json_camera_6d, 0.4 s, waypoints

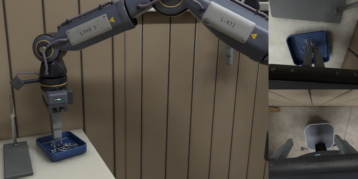R 351 -97 1000, 0 97 26, 88 -12 45, 110. L -202 113 812, 0 96 26, -39 -24 89, 6. Camera 368, 0 -97 -26
{"right": {"position": [0.351, -0.097, 1.000], "rotation": [-0.469, -0.230, 0.853, 0.883, -0.122, 0.453], "gripper": 0.110}, "left": {"position": [-0.202, 0.113, 0.812], "rotation": [-0.920, 0.102, -0.379, -0.393, -0.243, 0.887], "gripper": 0.006}}

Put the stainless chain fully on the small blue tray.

{"right": {"position": [0.351, -0.097, 1.000], "rotation": [-0.469, -0.231, 0.852, 0.883, -0.122, 0.453], "gripper": 0.110}, "left": {"position": [-0.203, 0.124, 0.816], "rotation": [-0.920, 0.101, -0.379, -0.392, -0.245, 0.887], "gripper": 0.028}}
